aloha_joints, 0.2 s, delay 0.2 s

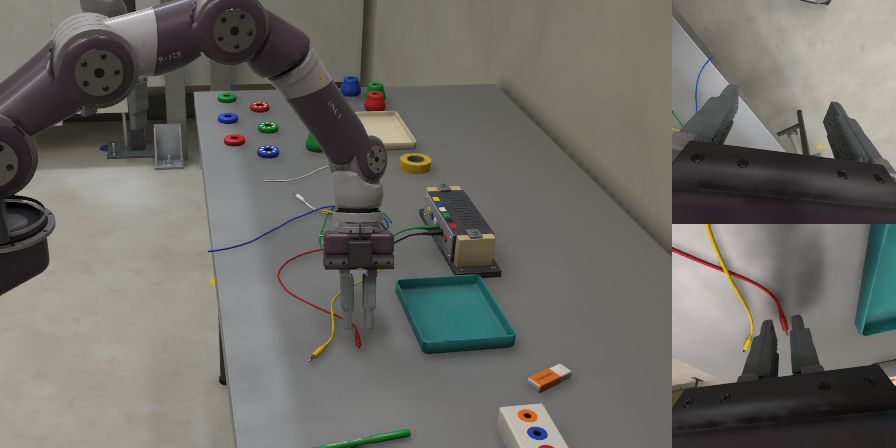R joints 39 54 11 81 -31 45 132, 358 -535 30, -31 -22 -93, 55 -84 1, 18. L joints -34 23 13 90 0 55 34, 411 -52 213, 0 0 -100, 0 100 0, 94. Torso joints 708. Camera -587 -1028 727, 77 44 -46, 51 -86 3
[-0.601, 0.400, 0.223, 1.563, 0.000, 0.956, 0.601, 1.00, 0.681, 0.942, 0.185, 1.406, -0.538, 0.792, 2.300, 0.19, 0.708]

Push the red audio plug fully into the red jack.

[-0.600, 0.400, 0.223, 1.563, 0.000, 0.956, 0.600, 1.00, 0.696, 0.945, 0.193, 1.411, -0.548, 0.777, 2.299, 0.19, 0.708]
